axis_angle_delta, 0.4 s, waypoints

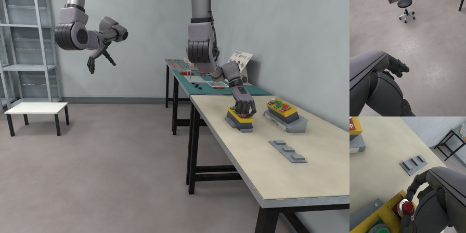R 294 -404 862, 1 0 -100, -65 -76 -1, 13, tips 15 26 108, 23 65 109, 5 45 63, -12 42 56, -28 40 51. L 251 345 1023, 40 -8 -92, 49 -82 28, 96, tips 15 12 123, 26 -105 124, 5 -106 125, -16 -106 122, -40 -102 103. Base. Camera -776 -497 1211, 87 36 -34, 39 -92 4

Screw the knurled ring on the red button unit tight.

right position: 0.0 -0.2 0.0; rotation: 0.01 0.00 1.00 28.7; gripper: 1.5; thumb: 0.0 -0.1 0.0; index: 0.0 0.1 0.0; middle: 0.0 0.0 0.0; ring: 0.0 -0.1 0.0; little: 0.0 0.0 0.0
left position: 0.0 0.0 0.0
base: 0.0 0.0 0.0
